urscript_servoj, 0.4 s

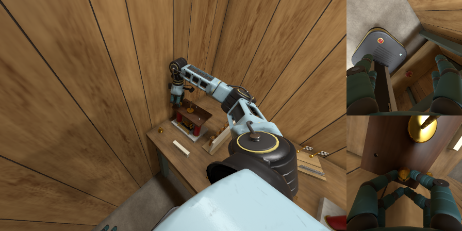R joints 57 62 -44 81 -108 102 75, 504 -439 932, 0 0 -100, -44 90 0, 18, tips 19 -17 130, 19 17 131, -19 5 127, -19 -6 127. L joints -42 12 0 132 -150 81 -40, 240 171 709, 11 -37 -92, 67 -65 34, 112, tips 19 66 131, 19 -66 131, -19 -66 131, -19 66 131. Torso joints 671. Base. Head -42 45. Camera 113 -56 1374, 53 -47 -71, -67 -74 0
servoj([0.9869, 1.0792, -0.7673, 1.4135, -1.8845, 1.7862, 1.3022]) # right
rq_move(214) # right
set_thumb([0.019, -0.017, 0.130]) # right
set_index([0.019, 0.017, 0.131]) # right
set_middle([-0.019, 0.005, 0.127]) # right
set_ring([-0.019, -0.006, 0.127]) # right
servoj([-0.7291, 0.2039, -0.0005, 2.3124, -2.6211, 1.4117, -0.6971]) # left
rq_move(0) # left
set_thumb([0.019, 0.066, 0.131]) # left
set_index([0.019, -0.066, 0.131]) # left
set_middle([-0.019, -0.066, 0.131]) # left
set_ring([-0.019, 0.066, 0.131]) # left
set_torso([0.671])
set_base([0.000, 0.000, 0.0000])
set_head([-0.7314, 0.7838])

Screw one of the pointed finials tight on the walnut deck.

servoj([0.9876, 1.0930, -0.7781, 1.4403, -1.8665, 1.7839, 1.1015]) # right
rq_move(215) # right
set_thumb([0.019, -0.018, 0.130]) # right
set_index([0.019, 0.019, 0.131]) # right
set_middle([-0.019, 0.007, 0.127]) # right
set_ring([-0.019, -0.007, 0.127]) # right
servoj([-0.7300, 0.2040, 0.0000, 2.3128, -2.6207, 1.4111, -0.6976]) # left
set_base([0.000, 0.000, -0.0001])
